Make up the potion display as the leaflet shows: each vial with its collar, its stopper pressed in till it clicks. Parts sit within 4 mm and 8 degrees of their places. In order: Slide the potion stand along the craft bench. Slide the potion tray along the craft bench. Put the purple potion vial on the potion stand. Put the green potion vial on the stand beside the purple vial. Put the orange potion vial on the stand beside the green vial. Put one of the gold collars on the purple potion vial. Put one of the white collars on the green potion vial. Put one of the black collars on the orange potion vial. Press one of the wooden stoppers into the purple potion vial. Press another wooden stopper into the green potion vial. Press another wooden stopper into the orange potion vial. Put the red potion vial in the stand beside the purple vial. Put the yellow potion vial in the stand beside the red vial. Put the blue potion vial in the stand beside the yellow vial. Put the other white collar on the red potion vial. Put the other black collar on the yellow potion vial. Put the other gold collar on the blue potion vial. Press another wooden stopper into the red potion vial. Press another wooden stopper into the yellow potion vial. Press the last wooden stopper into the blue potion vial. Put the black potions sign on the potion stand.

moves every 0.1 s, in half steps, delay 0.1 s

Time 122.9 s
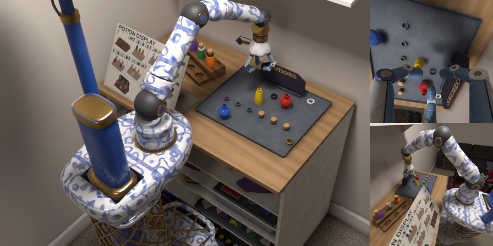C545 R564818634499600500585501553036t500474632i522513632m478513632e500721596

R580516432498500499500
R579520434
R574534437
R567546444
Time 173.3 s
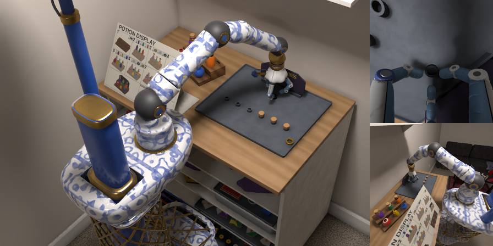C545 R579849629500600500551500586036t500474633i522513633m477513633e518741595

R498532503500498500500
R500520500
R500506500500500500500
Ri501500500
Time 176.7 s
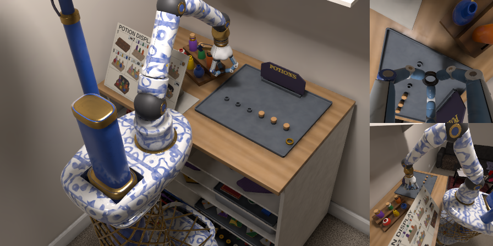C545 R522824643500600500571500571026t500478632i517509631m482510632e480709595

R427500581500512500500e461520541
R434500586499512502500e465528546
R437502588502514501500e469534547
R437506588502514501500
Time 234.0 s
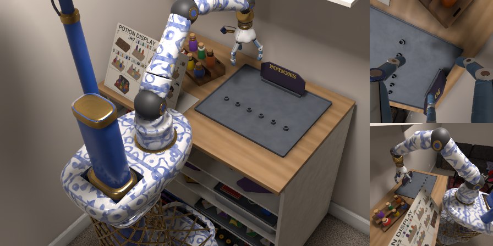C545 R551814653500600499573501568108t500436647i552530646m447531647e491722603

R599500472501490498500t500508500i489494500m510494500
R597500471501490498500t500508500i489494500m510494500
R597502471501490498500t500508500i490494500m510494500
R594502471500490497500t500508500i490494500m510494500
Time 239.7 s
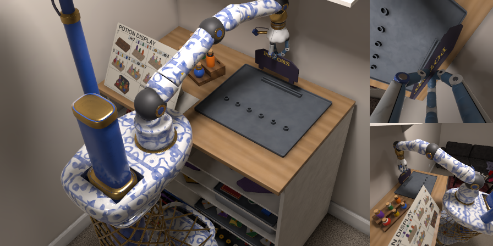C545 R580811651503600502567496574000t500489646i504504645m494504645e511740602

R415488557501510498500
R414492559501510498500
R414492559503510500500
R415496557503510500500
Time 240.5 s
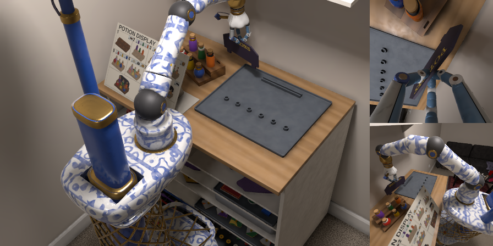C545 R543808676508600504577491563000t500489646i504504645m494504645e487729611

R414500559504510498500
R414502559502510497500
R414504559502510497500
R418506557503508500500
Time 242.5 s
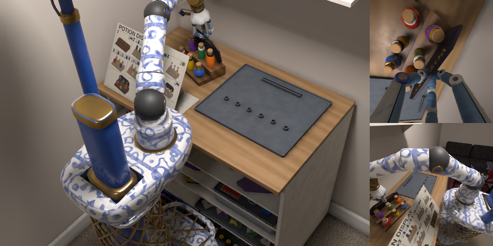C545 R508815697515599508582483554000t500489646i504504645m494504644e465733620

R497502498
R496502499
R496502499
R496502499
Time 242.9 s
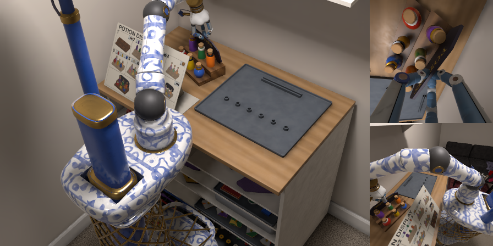C545 R507815697516598507582483554001t500489646i504505645m494504645e465732620

R497502498
R501502496
hold
hold
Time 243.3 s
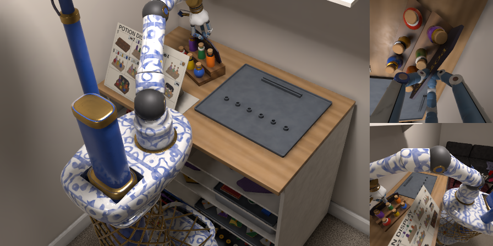C545 R507816696516598507582483554001t500489646i504505645m494504645e464732620

R498500499
R497500500
hold
hold
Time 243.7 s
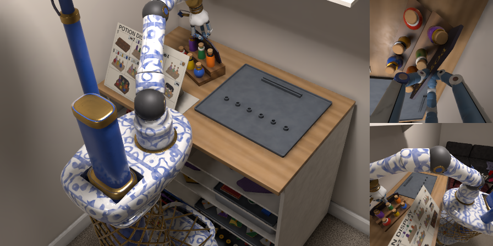C545 R507816696516598507582483554001t500489646i504505645m494504645e464732620

hold
R502498501499500502500
R508498503498500506500
R511500505497500508500
R511500505495500507500
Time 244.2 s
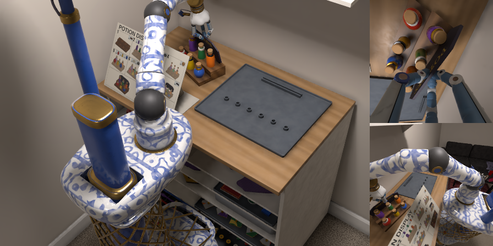C545 R508816697513599506583485554001t500489646i504505645m494504645e465733620

R510500507495500507500
R510500507497500508500
R511502505496500509500
R511504505494500508500
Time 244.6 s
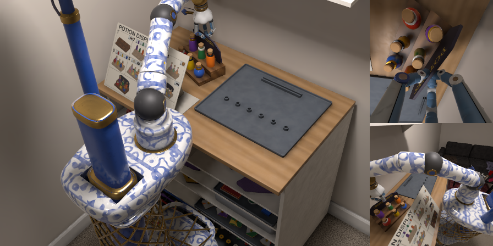C545 R509816698508600503583491555000t500489646i504504645m494504645e470738622

R509506504494500508500
R508508503497500508500
R505510503
R503510502499500502500
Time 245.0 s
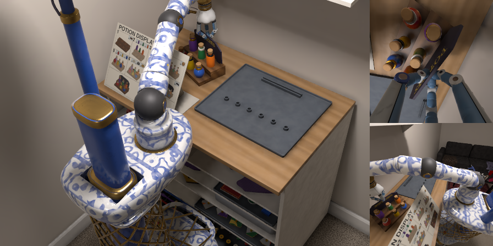C545 R511818699503600500583498555000t500489646i504504645m494504644e476746624

R502510501499500502500
R503508500499500502500
hold
hold
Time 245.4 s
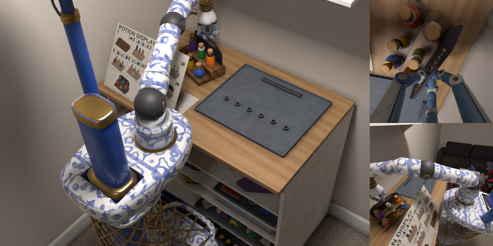C545 R511820699501600499583499555000t500489646i504504645m494504644e478749625

Rt500519489i478486482m521487483
Rt500506497i493495496m507496496
Rt500499500i501500500m499500500
R500500500t500499500i501501500m499501500
Rt500499499i501501499m499501499
Rt500499499i501501499m499501499
hold
Rt500499500i501500500
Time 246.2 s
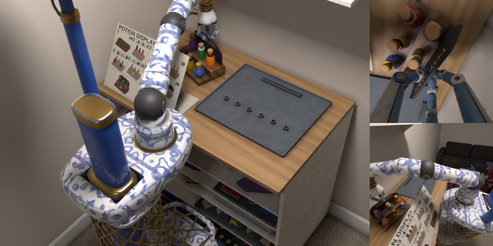C545 R511820699501600499583499555007t500485646i507507645m491506645e478749625

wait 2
R500494500t500501500
R500480500t500502500
R498464499
R491450496
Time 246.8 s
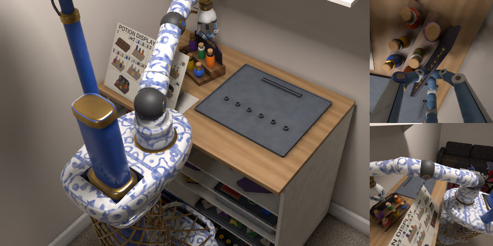C545 R511817699501600499583499555008t500486646i507507645m491506644e478749625

R480444493500502500500i503501500m498500501
R454448489t500499501i505501501m497501502
R434458485500502503500m496501502
R434468485500504503500i504501501
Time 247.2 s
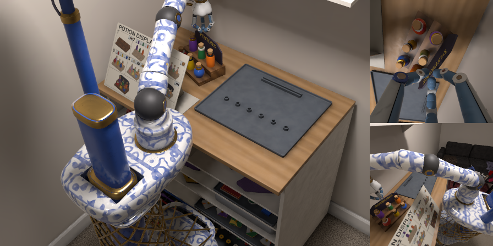C545 R505806698501600499584499554010t500486646i510507646m489507646e475741623

R452478488t500499500
R476488493
hold
R500500500
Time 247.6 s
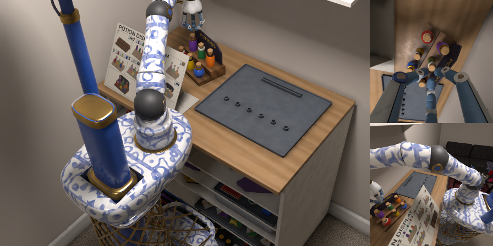C545 R496802696501600500585500553014t500485646i513508646m488507646e467732620

R500500500502500501500
R500500500
hold
hold
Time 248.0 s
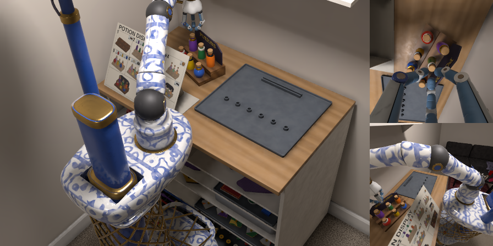C545 R496802696500600500585500553014t500485646i513508646m487507646e467732619

R513500478500496500500t500496500i503501500m496502500
R528498451500494500500t500491500i508504500m491505500
R542496427500492500500t500486500i512507500m487507500
R550496416498490499500t500483500i515509500m485509500
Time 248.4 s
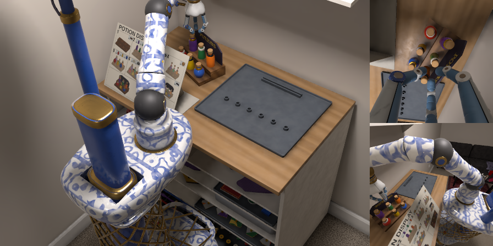C545 R500802689500600501583500555025t500479647i517510646m482510646e467727616

R552496410497488500500t500482500i516509500m484509500
R553498408497488500500t500486500i513508500m487508500
R555498406498488499500
R553498408498488499500i504502500
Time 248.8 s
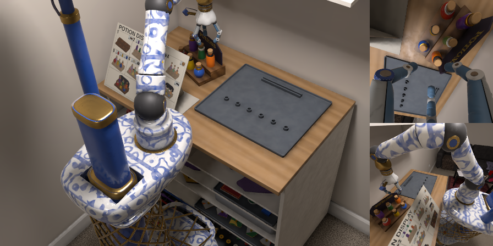C545 R511802670500600500578500562065t500459647i534520646m465520646e470715605

R554496408498488499500e510466455
R555498409497488500500
R552498410497488500500
R555498409498488499500
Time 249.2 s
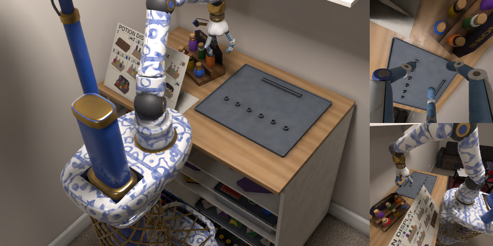C545 R522801650500600500572500569070t500457647i537521646m463522646e472707594

R554496408498490499500
R551498411497490500500
R543498425499490502500
R532498444500492500500
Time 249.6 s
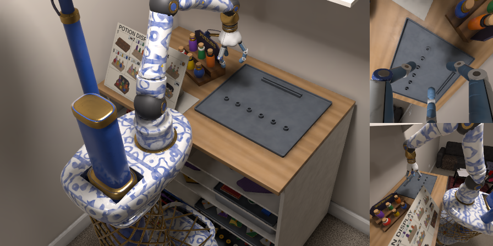C545 R533801631500600500566500575070t500457647i537521646m463522646e476702585

R518498468
hold
hold
hold
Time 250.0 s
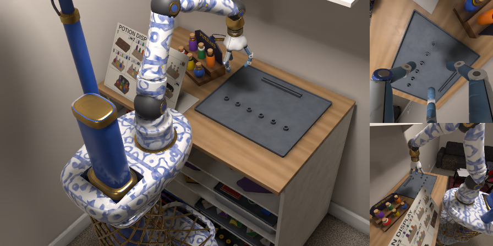C545 R537801625500600500564500577070t500457647i537521646m463522646e478701581

hold
hold
hold
hold
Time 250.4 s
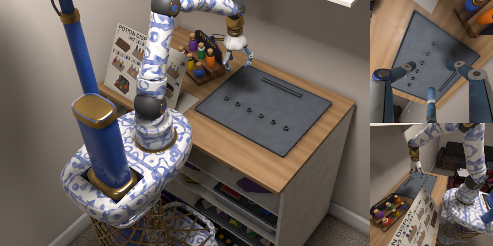C545 R537801625500600500564500577070t500457647i537521646m463522646e478701581

hold
hold
hold
hold
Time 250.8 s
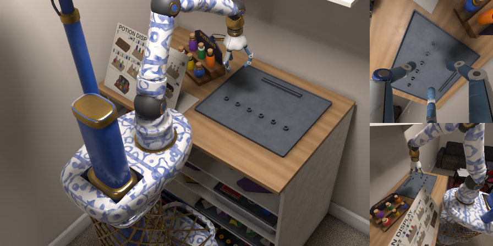C545 R536801625500600500564500577070t500457647i537521646m463522646e478701581

done
